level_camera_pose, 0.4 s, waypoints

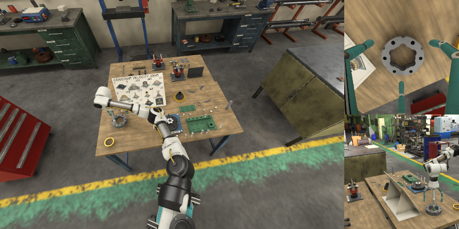R -442 920 577, 1 100 -1, -78 0 -63, 148, tips 0 -81 200, 70 40 200, -70 40 200. Base. Head -76 56. Camera 985, 0 83 55, 100 0 0
R389730394501600499422500437148t500500500i500500500m500500500 B500500500 E500500

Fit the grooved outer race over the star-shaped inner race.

R386732395500600500421500438149
